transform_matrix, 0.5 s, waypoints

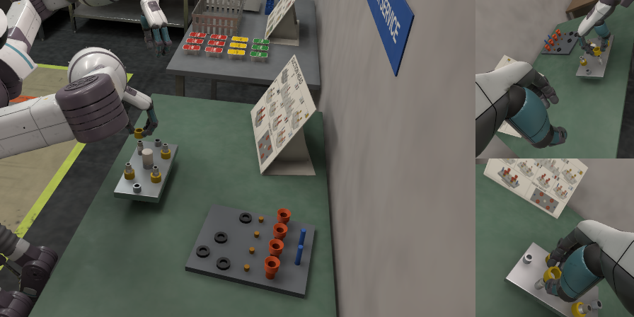R 480 255 165, 1 0 -100, 100 8 1, 21, tips 21 35 153, 34 76 155, 8 77 154. L 452 578 303, 0 0 -100, -71 71 0, 50, tips 21 -23 153, 30 -93 155, 6 -94 154. Base. Camera 888 -951 981, -6 81 -59, 99 12 6
right matrix: -0.084 0.996 0.007 0.480 0.996 0.084 0.001 0.255 0.001 0.007 -1.000 0.165; gripper: 0.021; thumb: 0.021 0.035 0.153; index: 0.034 0.076 0.155; middle: 0.008 0.077 0.154
left matrix: -0.708 -0.706 0.002 0.452 -0.706 0.708 0.002 0.578 -0.003 0.000 -1.000 0.303; gripper: 0.050; thumb: 0.021 -0.023 0.153; index: 0.030 -0.093 0.155; middle: 0.006 -0.094 0.154
base: 0.000 0.000 0.000

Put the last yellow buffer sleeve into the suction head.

right matrix: -0.085 0.996 0.006 0.479 0.996 0.085 0.002 0.255 0.002 0.007 -1.000 0.155; gripper: 0.006; thumb: 0.021 0.051 0.149; index: 0.032 0.067 0.152; middle: 0.008 0.071 0.152
left gripper: 0.049
